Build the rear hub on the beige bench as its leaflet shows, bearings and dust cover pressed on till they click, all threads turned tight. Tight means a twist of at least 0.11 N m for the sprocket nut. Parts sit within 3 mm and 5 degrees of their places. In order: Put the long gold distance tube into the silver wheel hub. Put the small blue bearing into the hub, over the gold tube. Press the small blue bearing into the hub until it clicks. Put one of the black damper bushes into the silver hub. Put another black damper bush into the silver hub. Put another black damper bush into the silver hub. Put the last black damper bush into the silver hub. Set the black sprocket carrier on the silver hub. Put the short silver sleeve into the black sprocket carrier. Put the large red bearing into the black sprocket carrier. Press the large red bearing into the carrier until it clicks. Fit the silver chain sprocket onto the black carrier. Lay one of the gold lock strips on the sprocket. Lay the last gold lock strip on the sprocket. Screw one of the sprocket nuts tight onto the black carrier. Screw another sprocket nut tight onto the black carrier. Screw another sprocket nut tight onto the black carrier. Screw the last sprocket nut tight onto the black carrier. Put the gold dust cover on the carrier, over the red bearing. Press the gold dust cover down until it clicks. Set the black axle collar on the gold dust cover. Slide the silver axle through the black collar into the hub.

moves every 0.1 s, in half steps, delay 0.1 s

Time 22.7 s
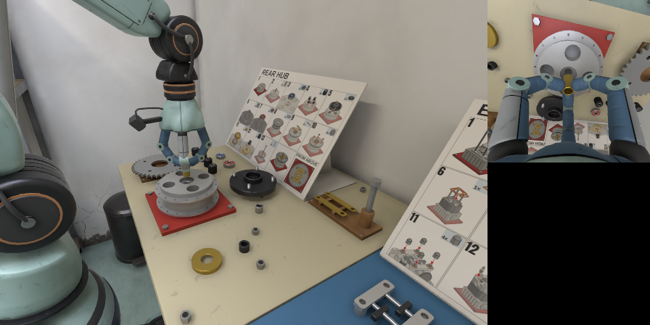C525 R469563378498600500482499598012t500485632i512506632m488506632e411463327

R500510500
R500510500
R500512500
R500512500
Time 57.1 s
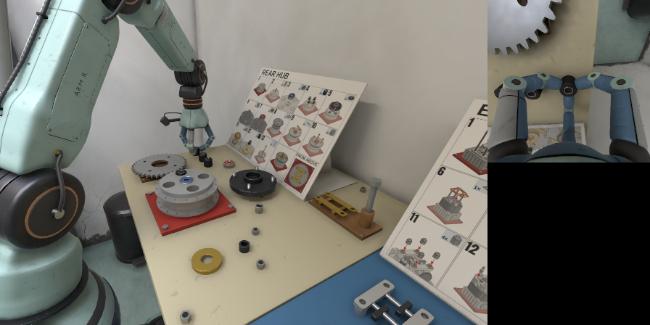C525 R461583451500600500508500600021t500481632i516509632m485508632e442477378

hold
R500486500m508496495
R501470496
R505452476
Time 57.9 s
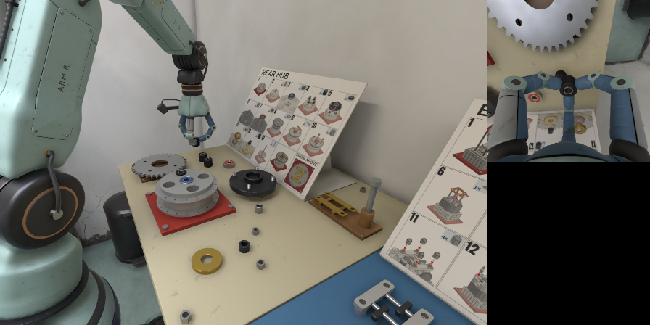C525 R465569436500600501508499600021t500481632i516509632m486509632e439469362

R526478400
R526482400
R525484398
R527484396
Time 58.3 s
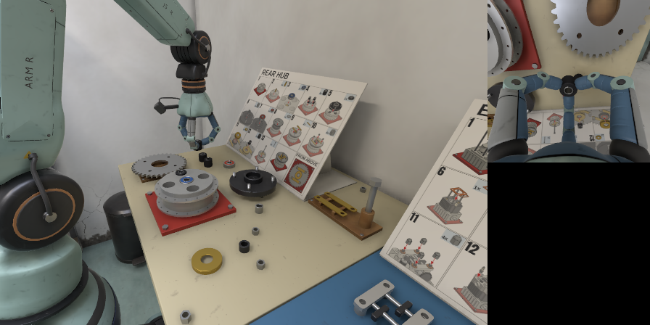C525 R470565414500600501508499600021t500481632i516509632m486509632e433464345

R525484398m507495496
R526488400
R523492406497502500500
R520496419
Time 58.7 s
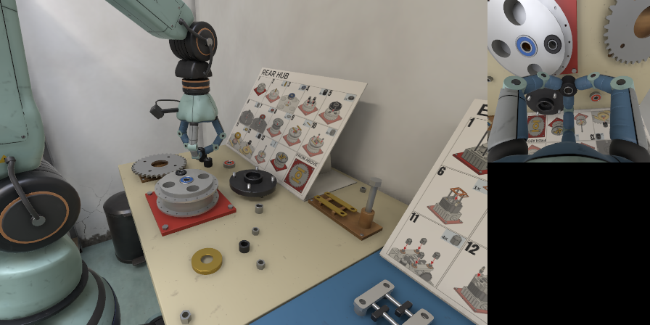C525 R475562392499600501508499600021t500481632i516509632m485508632e423462334

R516502439
R510508461
R507510480
hold
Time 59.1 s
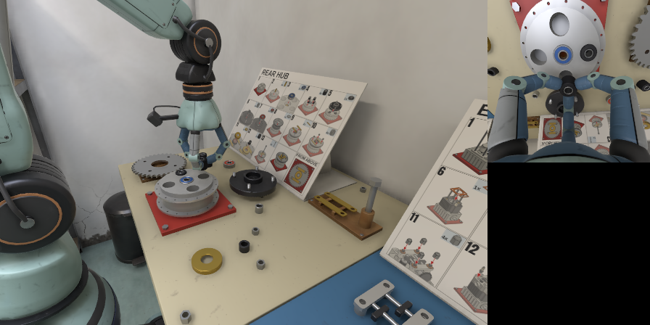C525 R477564383500600501508499600021t500481632i516509632m485508632e418462333

R501502498
hold
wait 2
R500502500
R502506501497500500500
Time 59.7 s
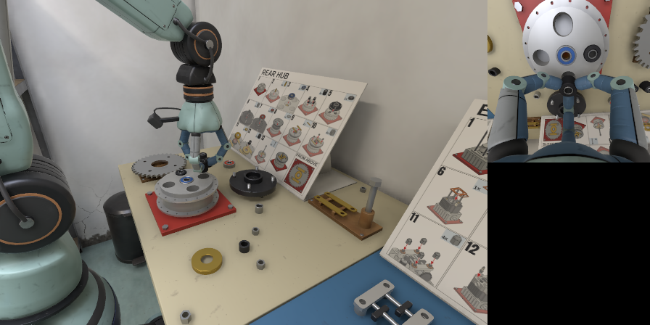C525 R477564383500600500509500600021t500481632i516509632m485508632e418462333

R502508501
R502510501i493494495
R500510500
R500510500
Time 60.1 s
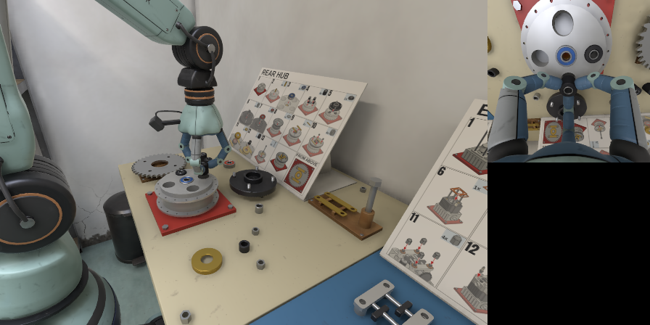C525 R478566383500600499509501600021t500481632i516509632m485508632e420462335

R500510500
R500508500
R500506500
R500506500
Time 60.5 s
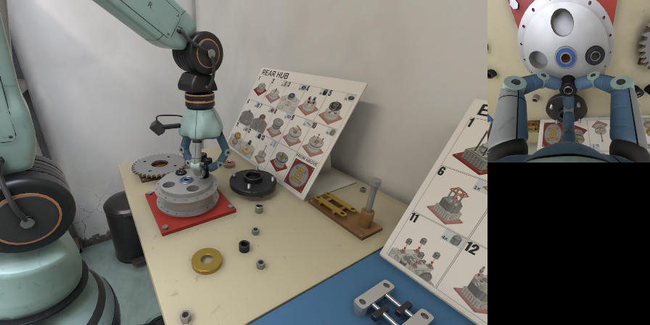C525 R478568383500600499509501600021t500480632i517509632m485508632e421462335

R500508500
R500510500
R500510500
R500506500
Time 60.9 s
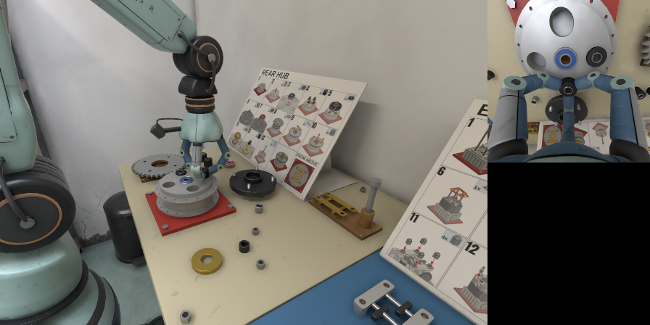C525 R478570383500600499509501600021t500481632i517509632m485508632e422462336

hold
R500502500
hold
R500500500
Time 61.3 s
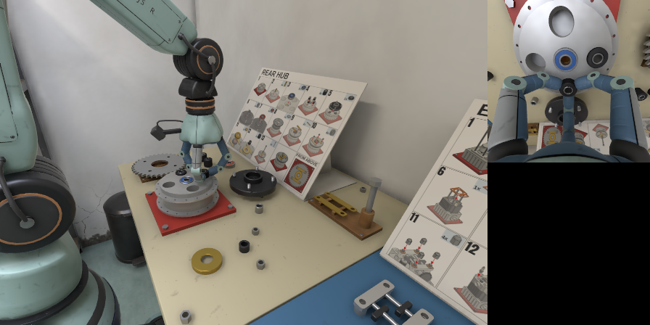C525 R478570383500600499509501600021t500480632i517509632m485508632e422462336

hold
Rt500503498i496497498m504498498
Rt500500499i499500500m501500500
Rt500498500i502501500m498501500
Rt500496500i503502500m496502500
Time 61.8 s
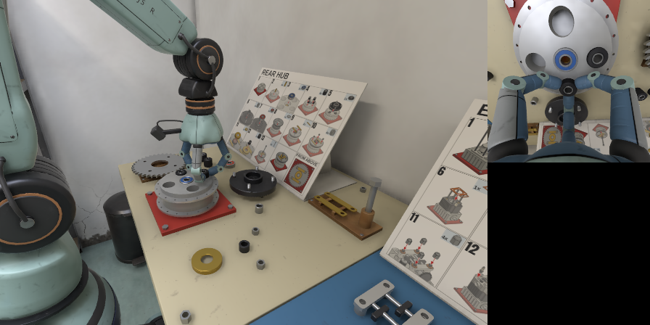C525 R478570383500600499509501600023t500479632i518509632m485509632e422462336

hold
Ri502501500
Ri501501500m497502500
hold
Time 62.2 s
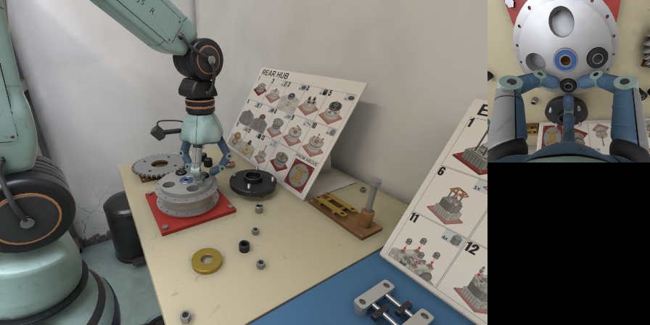C525 R478570383500600499509501600030t500476632i520511632m481511632e422462336

hold
hold
R500488500t500498500i503502500m498502500
R499476504500498500500
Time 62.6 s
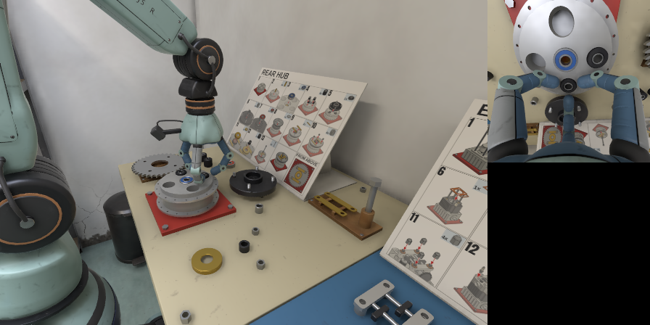C525 R478569383500600499509501600032t500475632i521512632m479512632e421462336

R496472529500492500500m498501500
R495478554500486500500
R493494578500480500500
R490508594502476501500
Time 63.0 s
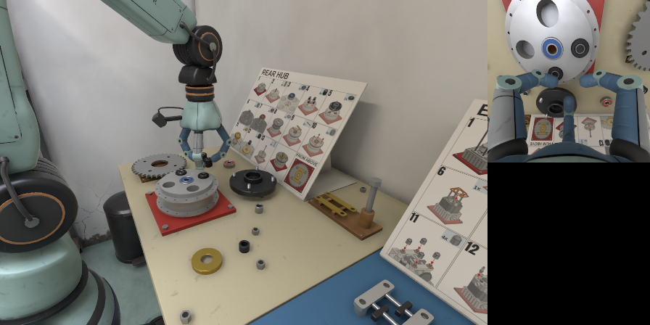C525 R477565393500600499499501600037t500474632i523513632m477513632e426462337

R489518601502472501500
R492522601503472500500
R490522597503474500500
R491522587503478500500
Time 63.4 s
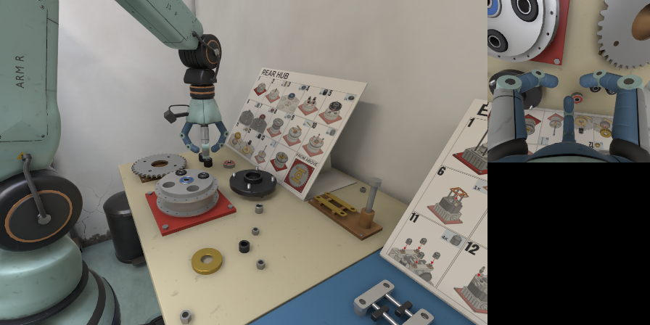C525 R475569415500600499479501598037t500474632i523513632m477513632e436465350

R492520573503482500500
R494516559502488501500
R496508539502494501500
R497506524
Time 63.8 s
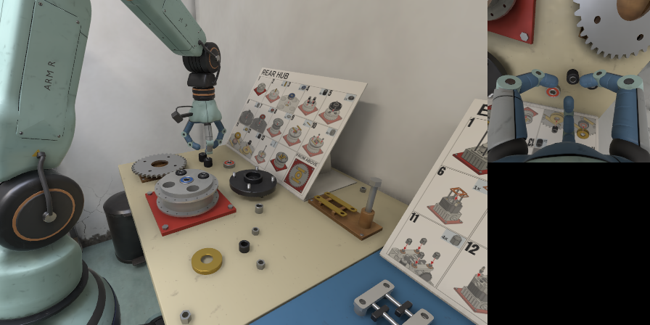C525 R473572428500600499469501595037t500474632i523513632m477513632e441469360

R499504510503500500500
hold
hold
R503510503500494500500
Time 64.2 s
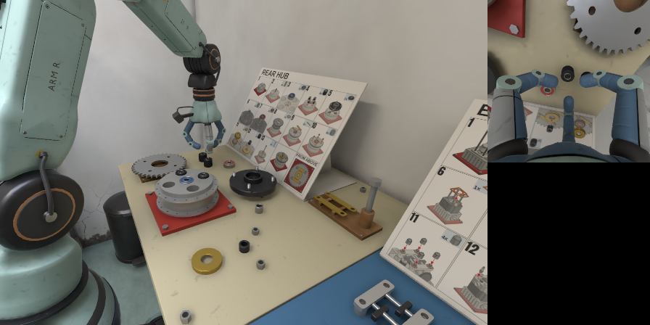C525 R473573429500600500469500595037t500474632i523513632m477513632e441469361

R505524507500488500500
R503538505500484500500
R500546503500482500500
R500538500500488500500
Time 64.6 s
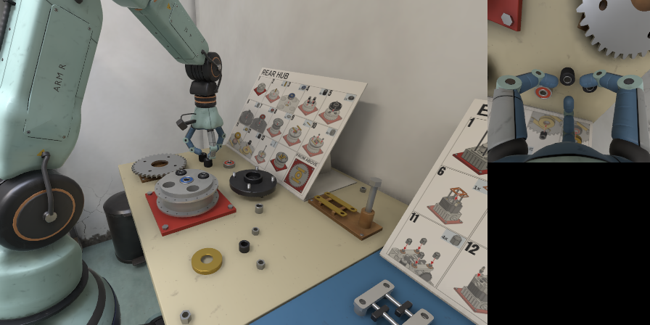C525 R474580430500600500459500591037t500474632i523513632m477513632e443471365

R500524500
hold
hold
hold
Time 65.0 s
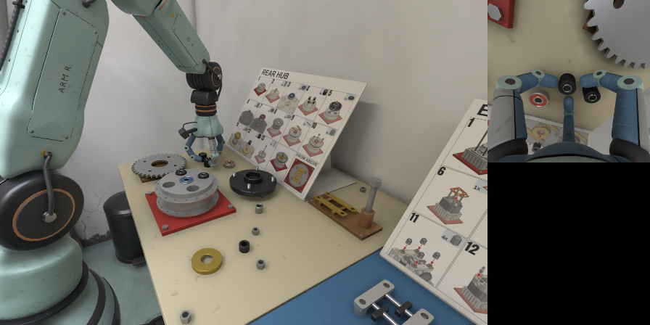C525 R474583430500600500457500590037t500474632i523513632m477513632e444472366

Rt500506500i496498500m504498500
hold
Ri496498500m504498500
Rt500503500i496498500m504498500
Ri496498500m504498500
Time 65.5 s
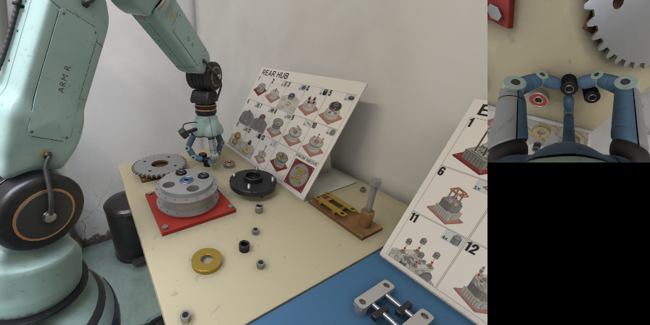C525 R474583430500600500457500590027t500479632i519511632m481511632e444471366

Rt500498500i500500501m504497500
Rt500497500i501500500m504497500
Rm504497500
Rt500502499i497498498m502499498
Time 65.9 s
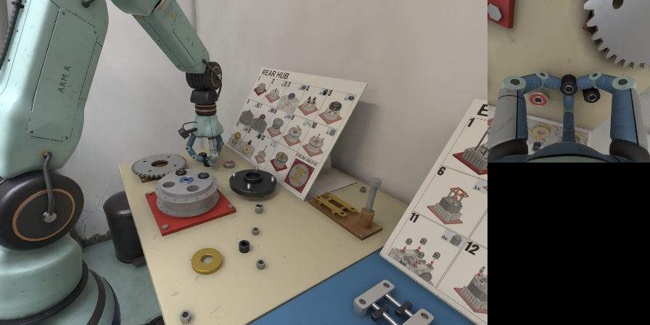C525 R474583430500600500457500590025t500478632i519511633m485508633e444471366

Rt500505498i493496496m504498496
Rt500507497i491495495m506497495
Rt500505498
Rm505498497
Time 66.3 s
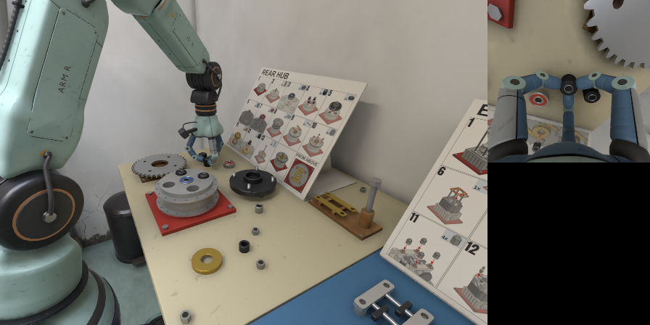C525 R474583430500600500457500590021t500480632i517510632m487507631e444472366

hold
hold
R500486500t500505498m506497497
R500470494i492495496
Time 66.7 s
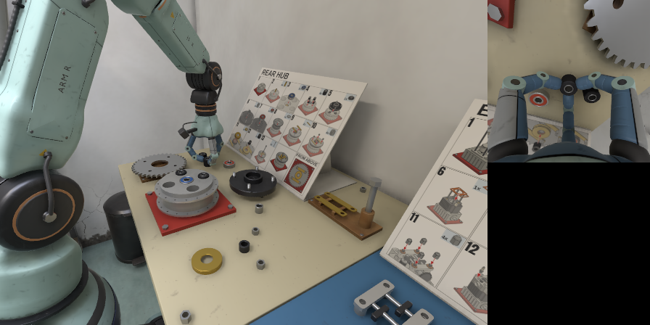C525 R474583430500600500457500590021t500480632i517510632m487507631e443471366

R494448473t500505497
R488436450i492495495
R483440425t500506497i491494495m507497496
R481452409
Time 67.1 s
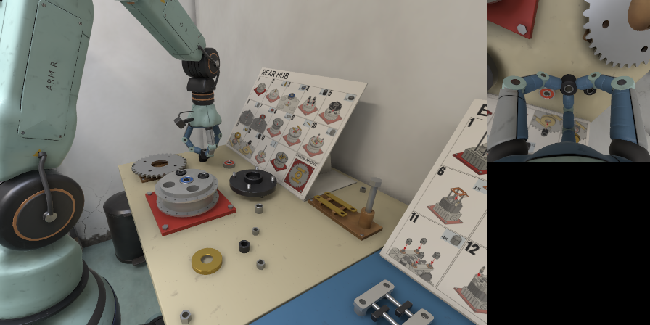C525 R472571423500600500457500590021t500480632i517510632m486507631e437466353

R480460401
R477468398
R477472395
R477474392499500502500
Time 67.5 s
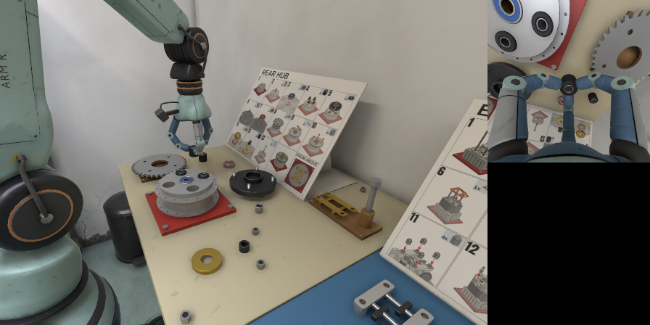C525 R467563401500600501457499590020t500480632i517510632m487507631e424462332

R477480398
R478488404
R483500416
R487512436
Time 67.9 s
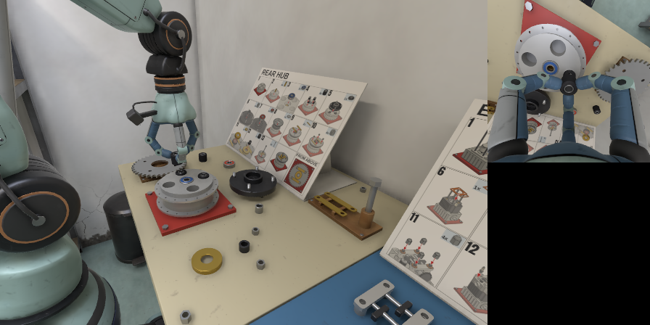C525 R462560380500600501457499591020t500480632i517510632m487507631e408464319

R492518464
R497518485
R500512494
hold
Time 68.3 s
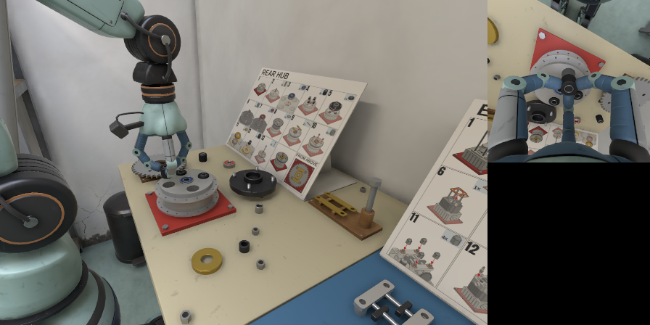C525 R461563373500600501457499590020t500480632i517510632m487507631e404464319

R500500500
hold
hold
hold
R500502500499500502500
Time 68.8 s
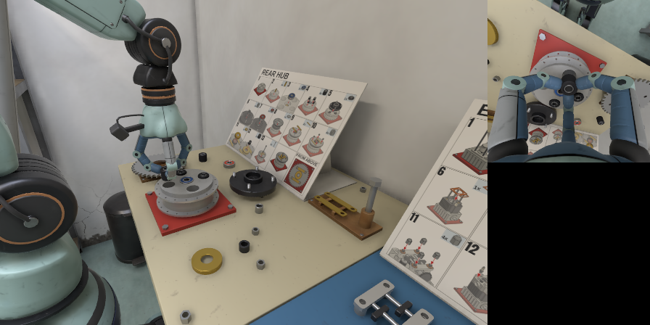C525 R461564373500600500457500590020t500480632i517510632m487507631e404464319

R500506503493500505500
R502508504493500505500
R503510503497500503500
R500510500
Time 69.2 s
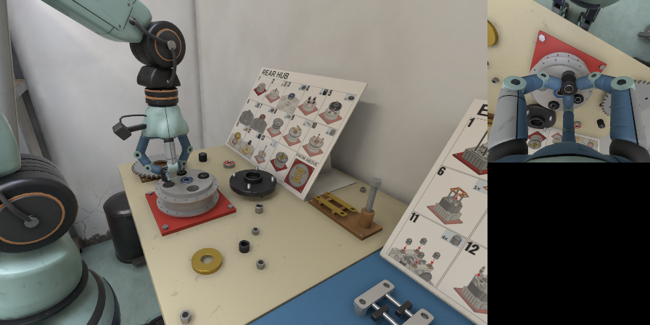C525 R461565373497600497457502590020t500480632i517510632m487507631e408463321

R498510499
R498510499
R500508500
R502506501
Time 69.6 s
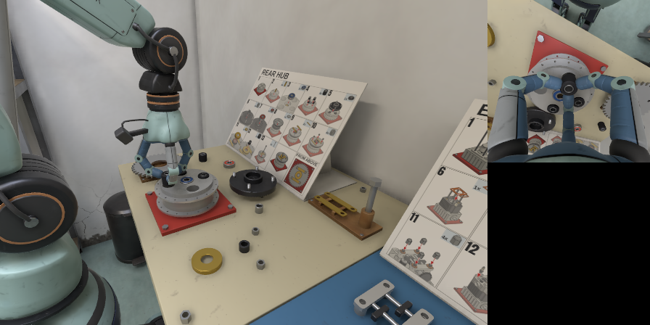C525 R461567373497600497457501590020t500480632i517510632m487507631e408463322

R500506500i491494494m507498497
R500508500
R500510500
R500510500
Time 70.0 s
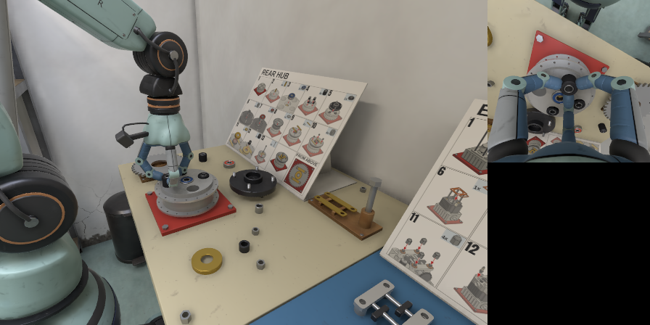C525 R461569373497600497457501590020t500480632i517510632m487507632e409463323

R500506500
hold
hold
Rt500504497i493496495m505498497
Rt500501499i497498499m502499499
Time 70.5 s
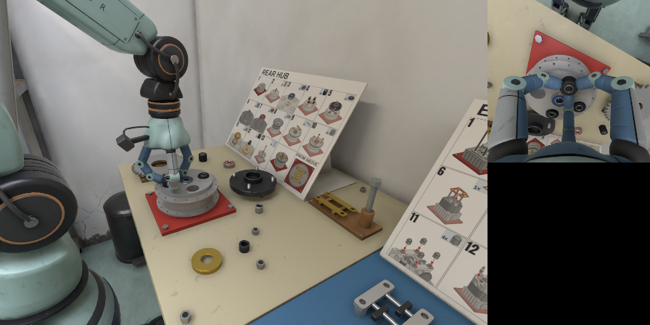C525 R461570373497600497457501590020t500480632i517510632m487508632e410463323

Rt500499500i501500500m499501500
Rt500497500i503501500m497502500
Rt500496500i504502500m496502500
hold
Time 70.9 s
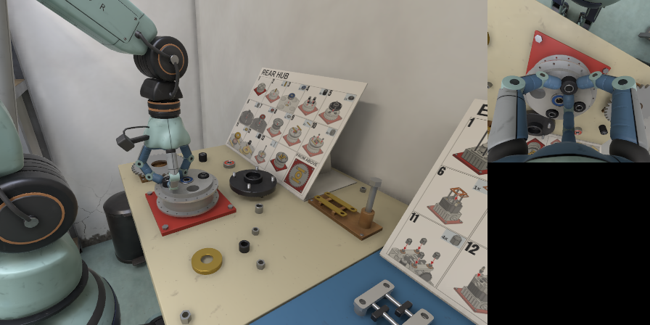C525 R461570373497600497457501590025t500478632i519511633m485509632e410463323

Rt500499500i501501500m496503500
Rm496502500
Rt500500501
hold
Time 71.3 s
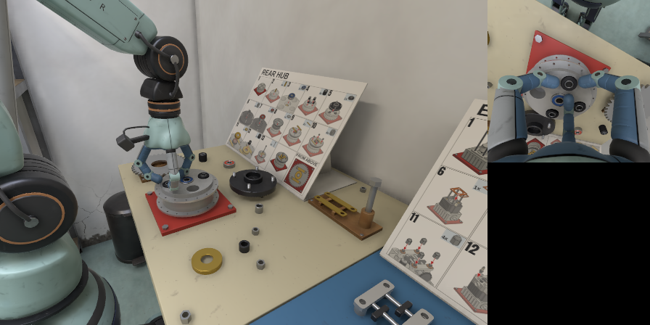C525 R461570373497600497457501590031t500476632i521513633m480511632e410463323

hold
R499486502t500498500i502501500m498502501
R501474508
R504472535t500498500
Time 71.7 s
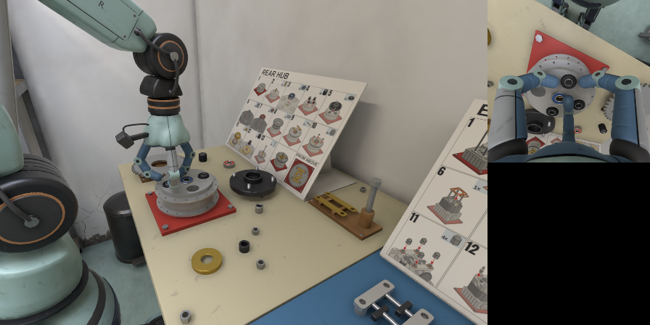C525 R461567374497600497457501591035t500475633i522513633m478513633e409463322

R508478570500504500500m499501500
R511492594501506498500
R510506607503506497500
R509514611503506497500
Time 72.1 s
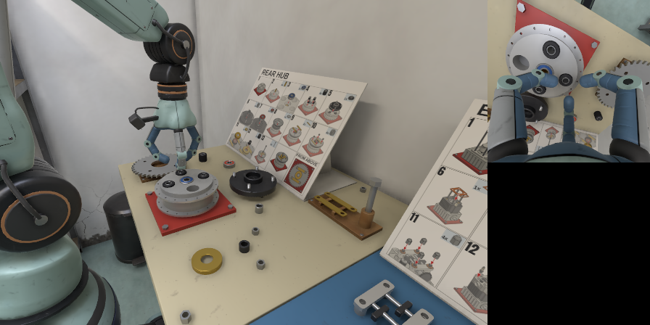C525 R463565392498600497461502592037t500474633i523514633m477513633e422462330

R511518613503508500500
R511520613504508498500
R511520613504508498500
R510520607504506498500
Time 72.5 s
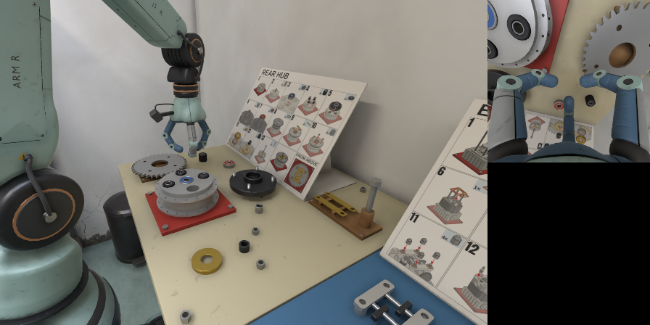C525 R465568416499600498466502594037t500474633i523514633m477513633e435465348

R510520601504506498500
R509516587504506498500
R506512569
R505508546
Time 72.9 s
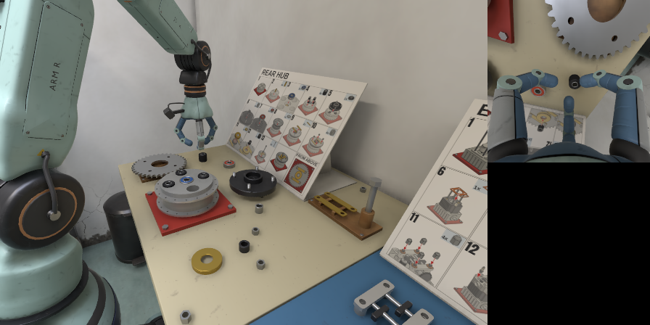C525 R467572436500600499469501595037t500474633i523514633m477513633e440470364

R503506527
R504502511
hold
R500500500
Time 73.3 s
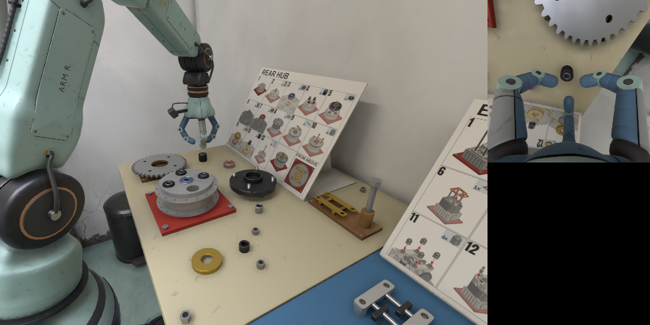C525 R468572439500600500469500595037t500474633i523514633m477513633e441471367

hold
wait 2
R504512498
R507526498
R506538500
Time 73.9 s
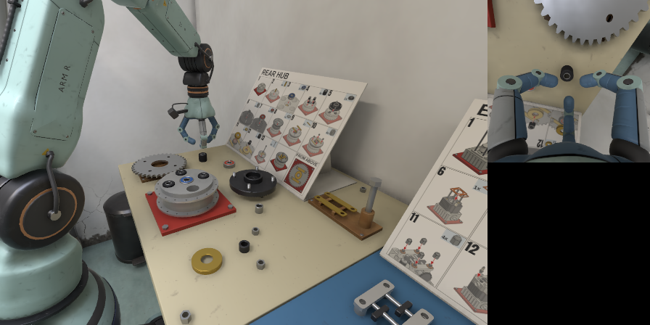C525 R468574439500600500469500595037t500474633i523514633m477513633e442472368

R503546500
R500538500
R498524499
hold
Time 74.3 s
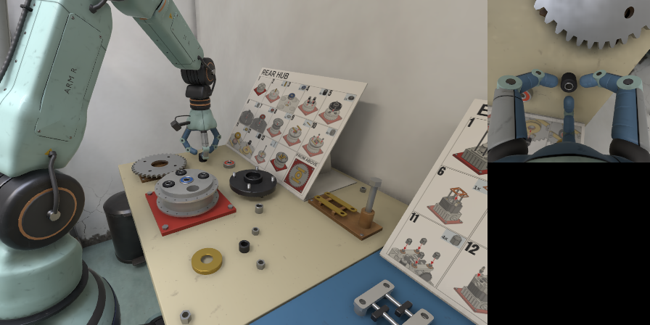C525 R468582439500600500469500595037t500474633i523514633m477513633e443473371

R500502500
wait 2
Rt500506500i496497500m504497500
hold
Ri495497500m504497500
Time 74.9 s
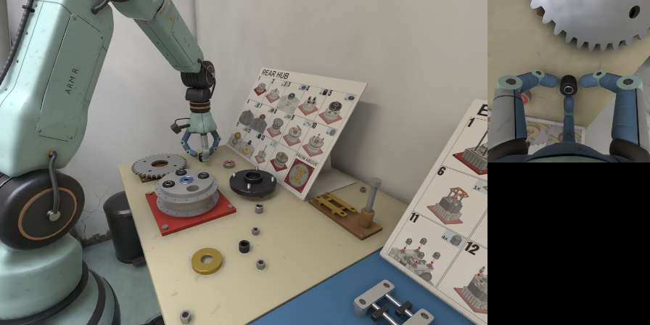C525 R468583439500600500469500595032t500477633i521512633m479512633e443473371

Rt500503500i495497500m505497500
Rt500503500i495497500m505498500
Ri499500500m505498500
Rt500500499i498499498m502499499
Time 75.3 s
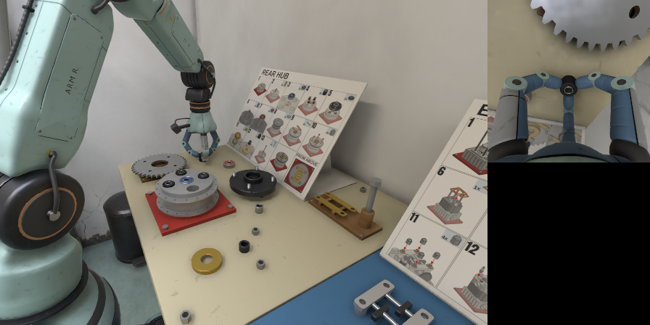C525 R468583439500600500469500595023t500480633i517510634m483510633e443473371

Rt500502497i494497496m505497496
Rt500503497i492495495m506496495
hold
hold
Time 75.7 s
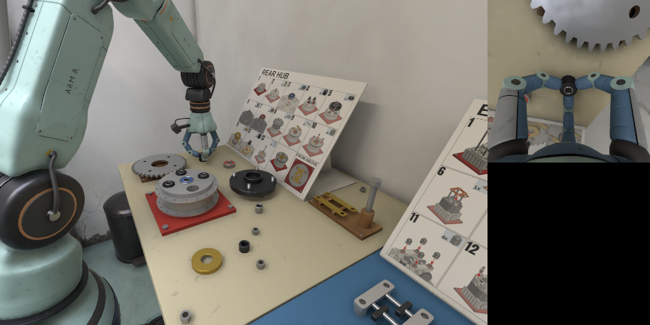C525 R468583439500600500469500595022t500480632i516509632m484508632e443473371

hold
R500486500
R501470496
R503452476
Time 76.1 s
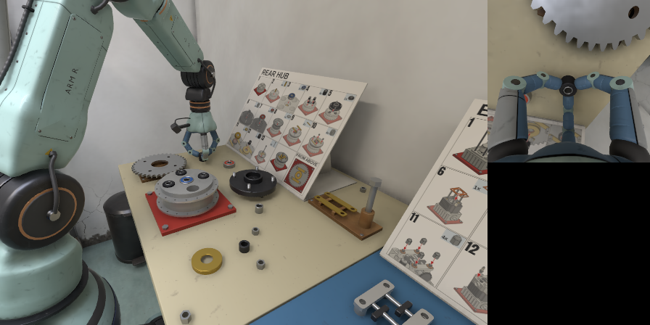C525 R468581439500600500469500595021t500480632i516509632m484508632e443472369

R504438450
R506442423
R508454406
R508464399t500505498i493496496m507497496
